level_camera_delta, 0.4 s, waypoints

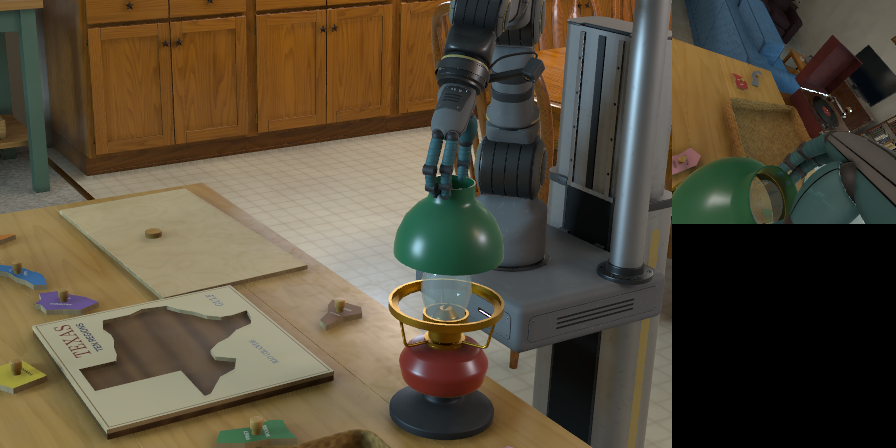R 143 402 1262, 2 100 3, -47 3 -88, 49, tips 12 7 104, 17 69 105, 3 68 105. Base. Camera 720, 0 34 94, 100 -1 0

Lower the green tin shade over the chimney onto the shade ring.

R499553500500500500486t501517498i500489499m500494499 B500500500
